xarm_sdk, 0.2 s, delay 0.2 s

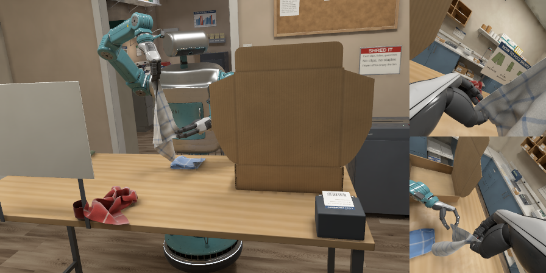R 469 2 407, -20 -16 -97, 76 60 -25, 0, tips 15 40 123, 21 55 124, 4 56 124. L 479 90 189, 16 -95 -26, -99 -17 1, 25, tips 15 -27 124, 21 -66 125, 4 -66 125. Base. Camera 1746 559 536, -93 -27 -27, -26 96 -7
right.set_servo_cartesian([469.4, 1.6, 407.4, -165.4, 0.0, 128.5])
right.set_gripper_position(1)
right.move_thumb(14.7, 40.1, 122.8)
right.move_index(21.1, 54.6, 124.5)
right.move_middle(4.1, 55.8, 124.4)
left.set_servo_cartesian([479.5, 90.0, 189.0, 178.7, -75.2, -78.9])
left.set_gripper_position(219)
left.move_thumb(15.4, -26.5, 124.1)
left.move_index(21.3, -66.2, 125.4)
left.move_middle(4.4, -66.4, 125.2)
base.move(0.0, 0.0, 0.0)

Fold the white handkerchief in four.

right.set_servo_cartesian([469.4, 1.7, 407.4, -165.4, 0.0, 128.5])
right.set_gripper_position(0)
right.move_thumb(15.8, 46.0, 120.8)
right.move_index(20.7, 49.6, 122.6)
right.move_middle(4.2, 54.7, 124.3)
left.set_servo_cartesian([479.4, 89.9, 188.9, 178.7, -75.2, -78.9])
left.set_gripper_position(146)
left.move_thumb(15.5, -30.8, 124.1)
left.move_index(21.3, -63.2, 125.3)
left.move_middle(4.4, -63.4, 125.2)
